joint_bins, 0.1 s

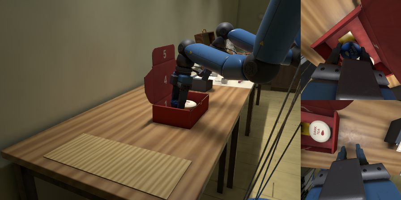R joints -3 -10 124 -1 -94 -18, 435 -200 139, 34 0 -94, 33 -94 12, 32. L joints -29 11 90 -10 -98 73, 475 38 71, 12 12 -99, 71 -70 0, 59. Torso joints 712. Base. Camera 119 913 396, 46 -83 -31, -88 -48 -2

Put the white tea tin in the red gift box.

128 128 128 128 128 128 87 128 128 124 128 132 129 153 128 128 128 128
